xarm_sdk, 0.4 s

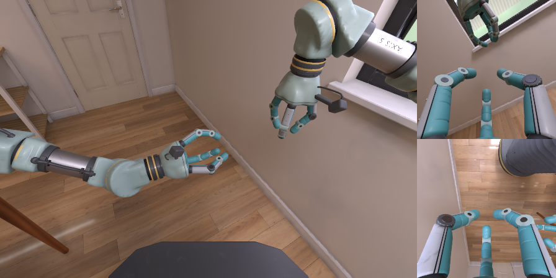R 487 -197 1005, 0 0 -100, 0 100 0, 30, tips 0 -23 146, 20 11 146, -20 11 146. L 460 -24 959, 39 -92 0, -92 -39 0, 44, tips 0 30 147, 26 -15 147, -26 -15 146. Base. Head 0 42. Camera 111 0 1310, 74 0 -67, 0 -100 0
right.set_servo_cartesian([487.2, -197.2, 1005.0, 180.0, -0.2, -180.0])
right.set_gripper_position(177)
right.move_thumb(0.0, -23.1, 146.4)
right.move_index(19.6, 11.3, 146.4)
right.move_middle(-19.6, 11.3, 146.4)
left.set_servo_cartesian([460.3, -23.9, 958.8, 130.5, -89.7, -17.6])
left.set_gripper_position(265)
left.move_thumb(0.0, 30.4, 146.7)
left.move_index(25.9, -14.6, 146.7)
left.move_middle(-26.2, -15.3, 146.4)
base.move(0.0, 0.0, 0.0)
head.move(0.0, 41.9)

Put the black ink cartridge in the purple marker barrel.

right.set_servo_cartesian([487.1, -197.1, 1005.2, 179.9, -0.1, -179.9])
right.set_gripper_position(176)
right.move_thumb(0.0, -23.0, 146.4)
right.move_index(19.7, 11.1, 147.1)
right.move_middle(-19.7, 11.1, 147.1)
left.set_servo_cartesian([460.1, -23.8, 959.0, 132.6, -89.7, -19.7])
left.move_thumb(0.0, 30.6, 146.7)
left.move_index(26.2, -14.8, 146.8)
left.move_middle(-26.2, -15.6, 146.8)
base.move(73.4, 21.8, 4.2)
